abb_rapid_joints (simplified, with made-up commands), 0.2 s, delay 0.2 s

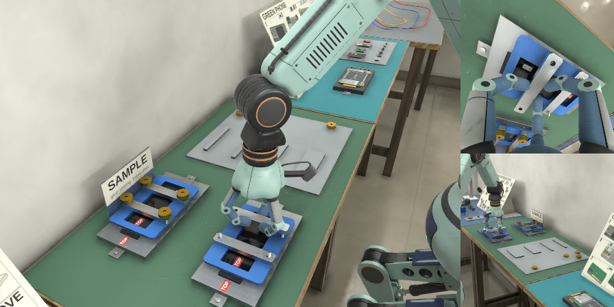R joints -41 23 103 -8 44 -44, 346 331 43, -1 5 -100, -1 100 5, 25, tips 0 -22 132, 17 10 132, -17 10 132. Torso joints 146. Base. Camera 137 805 554, 40 -73 -56, -88 -47 -2
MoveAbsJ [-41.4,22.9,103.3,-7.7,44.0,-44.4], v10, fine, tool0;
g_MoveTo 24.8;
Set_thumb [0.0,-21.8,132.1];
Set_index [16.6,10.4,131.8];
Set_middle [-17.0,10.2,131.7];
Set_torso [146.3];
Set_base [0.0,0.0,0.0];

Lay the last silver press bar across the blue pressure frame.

MoveAbsJ [-41.3,24.0,103.7,-7.9,42.5,-44.3], v50, fine, tool0;
g_MoveTo 10.2;
Set_thumb [0.0,-16.9,129.5];
Set_index [16.3,6.8,130.7];
Set_middle [-15.9,6.6,130.4];
Set_base [-0.1,-0.1,0.0];
